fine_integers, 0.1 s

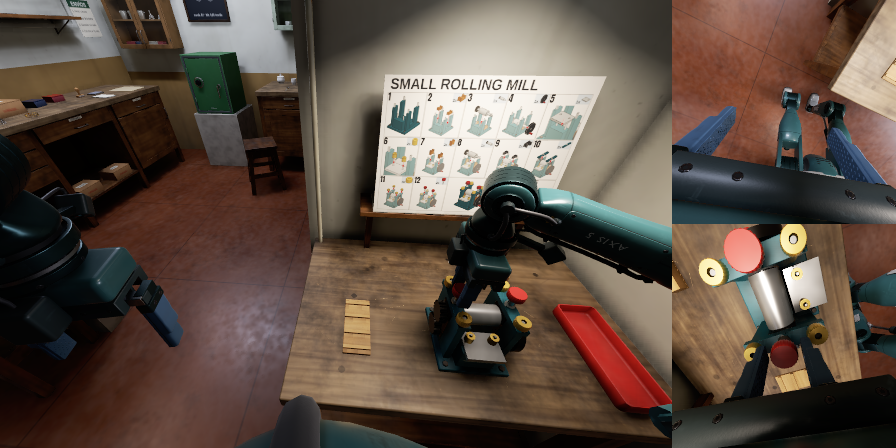R 377 -277 167, 0 0 -100, -95 30 0, 39. L 290 221 270, -1 0 -100, 0 -100 0, 110. Base. Camera 115 -10 552, 78 -9 -61, -12 -99 0
37680,-27713,16732,18600,-25306,53,3924,28963,22105,27010,31381,3,-86,11000,0,0,0

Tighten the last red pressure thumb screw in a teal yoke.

37679,-27714,16732,23642,-20685,55,3924,28966,22102,27012,31380,4,-86,11000,1,-2,2
